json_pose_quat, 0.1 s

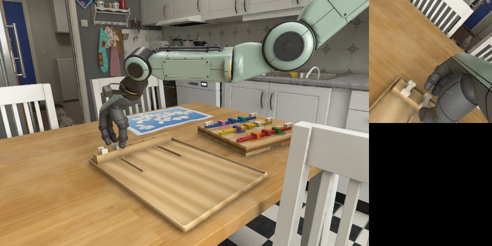R 828 40 59, 0 0 -100, 93 -38 0, 36, tips 19 29 148, 31 84 150, 8 84 150, -13 48 79. Camera 376 633 321, 34 -90 -28, -94 -35 -2
{"arm": {"position": [0.828, 0.040, 0.059], "rotation": [0.001, -0.830, -0.558, 0.001], "gripper": 0.036, "thumb": [0.019, 0.029, 0.148], "index": [0.031, 0.084, 0.150], "middle": [0.008, 0.084, 0.150], "ring": [-0.013, 0.048, 0.079]}}

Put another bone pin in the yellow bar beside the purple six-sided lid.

{"arm": {"position": [0.829, 0.040, 0.053], "rotation": [0.001, -0.830, -0.558, 0.000]}}
